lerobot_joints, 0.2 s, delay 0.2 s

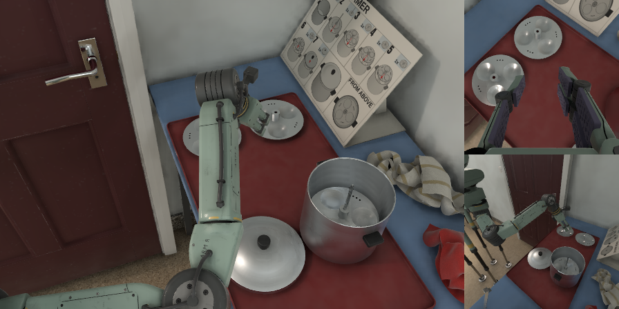R joints 44 94 -70 92 78 -79 -150, 886 54 173, 54 20 -82, 31 -95 -2, 48. Torso joints 613. Camera 351 -474 914, 44 49 -75, 74 -67 0
{"j1.pos": 44.1, "j2.pos": 93.7, "j3.pos": -69.6, "j4.pos": 91.8, "j5.pos": 77.9, "j6.pos": -79.1, "j7.pos": -150.2, "grip.pos": 40, "t1.pos": 613.1}

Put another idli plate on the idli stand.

{"j1.pos": 39.4, "j2.pos": 88.5, "j3.pos": -73.2, "j4.pos": 95.3, "j5.pos": 74.4, "j6.pos": -71.7, "j7.pos": -154.7, "grip.pos": 40, "t1.pos": 614.7}
